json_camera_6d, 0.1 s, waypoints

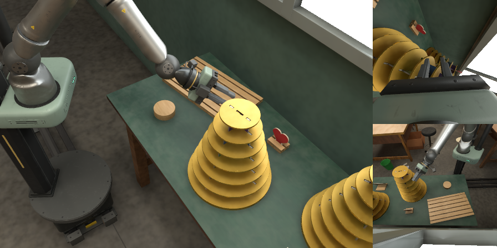R 136 -82 1110, 87 42 24, 48 -68 -55, 27. Base. Camera 1054, 0 -65 -76
{"arm": {"position": [0.136, -0.082, 1.110], "rotation": [0.067, -0.599, 0.798, 0.483, -0.680, -0.551], "gripper": 0.027}, "base": [0.000, 0.000, 0.000]}

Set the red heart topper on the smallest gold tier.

{"arm": {"position": [0.185, -0.068, 1.158], "rotation": [-0.167, -0.341, 0.925, 0.614, -0.770, -0.173], "gripper": 0.027}, "base": [0.000, 0.000, 0.000]}
